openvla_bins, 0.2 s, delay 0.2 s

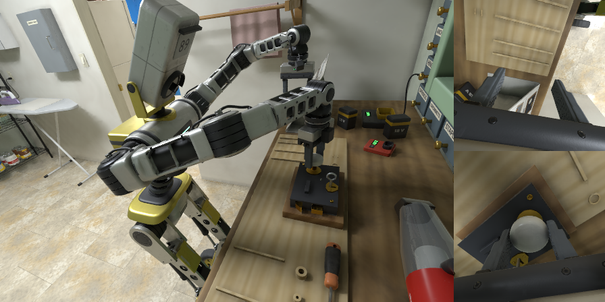R 266 26 708, 14 84 52, 74 -44 51, 51. L 264 -206 879, 14 84 52, -91 -10 40, 70. Base. Camera 539, -14 -84 -52

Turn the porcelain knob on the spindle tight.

128 128 128 123 91 105 95 128 128 128 128 128 128 162 128 128 128
